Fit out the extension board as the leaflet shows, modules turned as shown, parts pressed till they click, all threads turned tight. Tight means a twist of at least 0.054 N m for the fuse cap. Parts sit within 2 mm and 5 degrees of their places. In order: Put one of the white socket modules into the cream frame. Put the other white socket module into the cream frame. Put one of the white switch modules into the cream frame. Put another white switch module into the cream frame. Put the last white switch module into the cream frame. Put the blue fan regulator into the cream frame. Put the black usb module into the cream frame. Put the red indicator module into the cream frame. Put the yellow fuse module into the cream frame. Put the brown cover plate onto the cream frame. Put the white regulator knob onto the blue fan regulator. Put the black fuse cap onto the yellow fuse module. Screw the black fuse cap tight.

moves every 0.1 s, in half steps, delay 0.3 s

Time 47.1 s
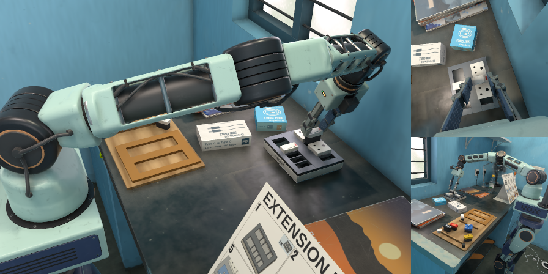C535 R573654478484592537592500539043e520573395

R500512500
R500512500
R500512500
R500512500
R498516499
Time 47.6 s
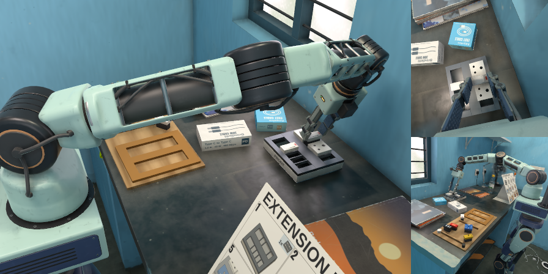C535 R573657478484592537592500539043e520575395

R498518499
R500516500
R500516500
R500520500
R500524500
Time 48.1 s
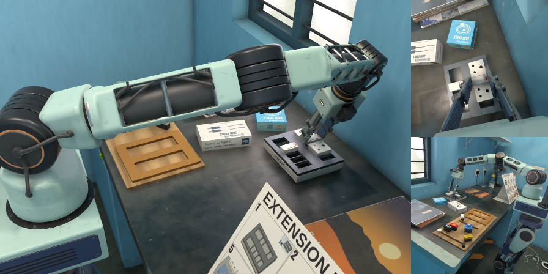C535 R573660478484591537592500539043e520576395

R500528500
R500524500
R500528500
R503504502500500500500
R502504501
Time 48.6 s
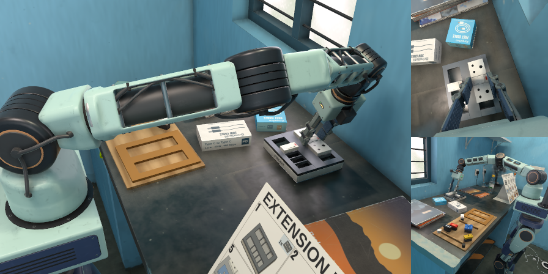C535 R573661478484591537592500539043e521577395

hold
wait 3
R500500500
hold
hold
hold
